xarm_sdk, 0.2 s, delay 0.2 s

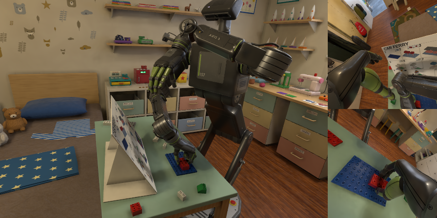R 390 104 31, -2 0 -100, -89 45 1, 26, tips 16 26 124, 24 66 126, 6 67 125, -10 43 56, -22 42 51. L 495 63 380, 0 0 -100, -100 0 0, 96, tips 15 12 123, 21 -106 124, 4 -106 125, -13 -107 122, -28 -104 102. Base. Camera 977 559 553, -66 -67 -35, -72 69 4
right.set_servo_cartesian([389.8, 104.0, 30.7, 179.2, -0.6, -116.9])
right.set_gripper_position(227)
right.move_thumb(15.8, 25.7, 124.5)
right.move_index(23.6, 66.1, 125.6)
right.move_middle(6.3, 66.6, 125.1)
right.move_ring(-9.8, 42.8, 56.0)
right.move_little(-21.9, 41.9, 51.0)
left.set_servo_cartesian([495.2, 63.1, 379.7, 179.9, 0.0, -90.0])
left.set_gripper_position(850)
left.move_thumb(15.1, 12.0, 123.1)
left.move_index(21.1, -105.7, 124.2)
left.move_middle(4.0, -106.2, 125.3)
left.move_ring(-12.5, -106.9, 121.5)
left.move_little(-28.1, -104.4, 102.2)
base.move(0.0, 0.0, 0.0)

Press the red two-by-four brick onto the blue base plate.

right.set_servo_cartesian([389.8, 104.3, 24.4, 179.2, -0.5, -116.9])
right.set_gripper_position(95)
right.move_thumb(18.9, 58.7, 111.5)
right.move_index(21.6, 48.1, 119.6)
right.move_middle(5.6, 52.3, 119.3)
right.move_ring(-9.9, 43.0, 55.9)
right.move_little(-21.6, 41.9, 50.9)
left.set_servo_cartesian([495.1, 63.1, 379.5, 179.9, 0.0, -90.0])
base.move(0.0, 0.3, 0.0)
